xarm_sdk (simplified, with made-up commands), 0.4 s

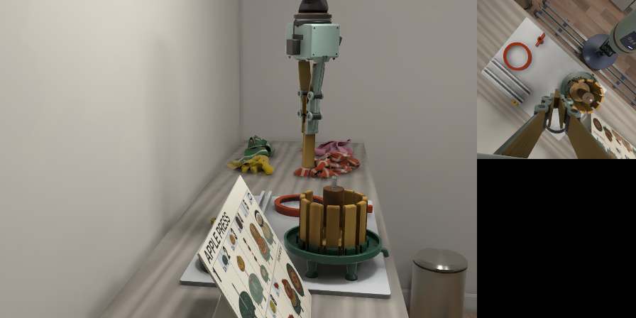R 685 -190 328, 1 -2 -100, -55 83 -2, 10. Base. Camera 638 1205 558, 15 -96 -22, -99 -16 -1
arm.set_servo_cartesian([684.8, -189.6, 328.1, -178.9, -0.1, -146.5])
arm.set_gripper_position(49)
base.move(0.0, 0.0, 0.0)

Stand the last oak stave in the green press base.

arm.set_servo_cartesian([656.8, -140.3, 306.8, -180.0, -0.1, -150.2])
arm.set_gripper_position(0)
base.move(0.0, 0.2, 0.0)
